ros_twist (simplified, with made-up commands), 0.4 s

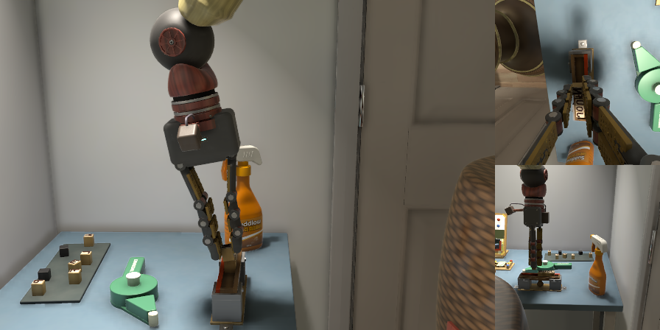R 443 -206 101, -18 4 -98, 96 -22 -18, 15. Base. Camera 542 492 381, -18 -95 -24, -98 19 -1

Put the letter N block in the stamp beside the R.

twist: {linear: {x: -0.001, y: 0.001, z: -0.042}, angular: {x: 0.00, y: 0.00, z: 0.00}}
gripper: {position: 0.000}
cmd_vel: {linear: {x: 0.000, y: 0.000}, angular: {z: 0.000}}
